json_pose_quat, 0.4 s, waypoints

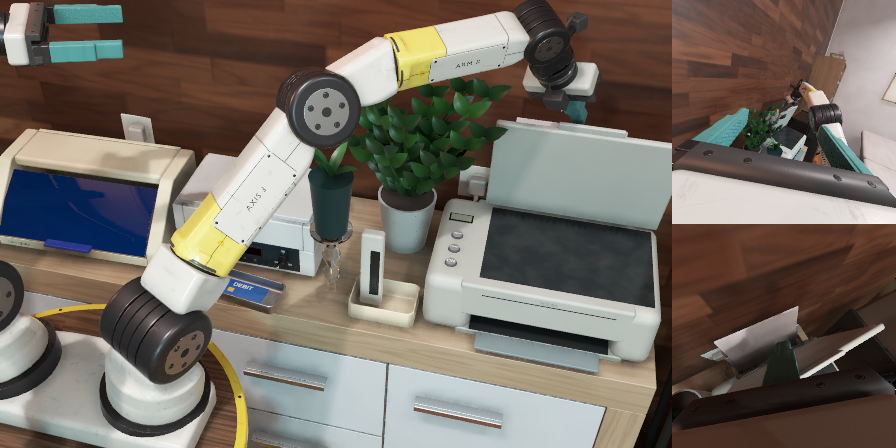R 643 -712 368, 50 -36 -79, -31 -92 23, 0. L 339 -21 583, 46 -89 -7, -89 -46 1, 110. Camera -625 -612 1103, 75 20 -63, 26 -97 0
{"right": {"position": [0.643, -0.712, 0.368], "rotation": [0.155, 0.938, -0.116, 0.287], "gripper": 0.000}, "left": {"position": [0.339, -0.021, 0.583], "rotation": [0.359, 0.627, -0.378, 0.580], "gripper": 0.110}}

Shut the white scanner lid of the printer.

{"right": {"position": [0.602, -0.711, 0.355], "rotation": [0.152, 0.941, -0.116, 0.278]}, "left": {"position": [0.339, -0.021, 0.582], "rotation": [0.359, 0.626, -0.378, 0.580]}}
